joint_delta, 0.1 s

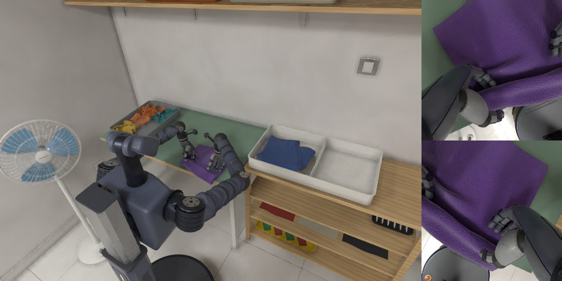R joints 71 10 -71 65 75 -89 59, 554 23 797, -63 24 -74, 76 0 -64, 45, tips 15 17 124, 21 78 125, 4 76 124, -12 75 122, -28 79 110. L joints 59 32 -49 76 70 -100 42, 551 184 798, -63 -25 -74, -76 -1 65, 49, tips 15 -16 125, 24 -78 125, 6 -80 124, -10 -40 66, -22 -39 60. Torso joints 582. Base. Camera -376 -684 1880, 64 47 -60, 53 -84 -9

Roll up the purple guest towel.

R514529494576462525538505t500498500i500501500m500507501r500505500l500502499 L500526508565478532518506t500500500i500500500m500490501r500500500l500500500 B500500500
